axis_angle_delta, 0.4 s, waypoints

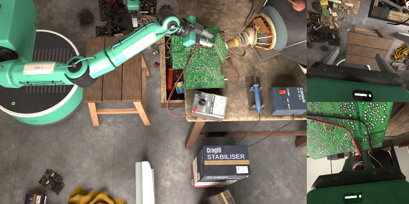R 950 -157 827, 81 -3 -59, 7 100 4, 28. L 646 32 756, 0 0 -100, 0 -100 0, 110. Camera 739 -808 1888, -2 34 -94, 100 -1 -2

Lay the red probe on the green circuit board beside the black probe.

right position: -6.9 0.0 4.6; rotation: 0.13 0.40 0.91 0.7; gripper: 5.0
left position: 0.0 0.0 0.0
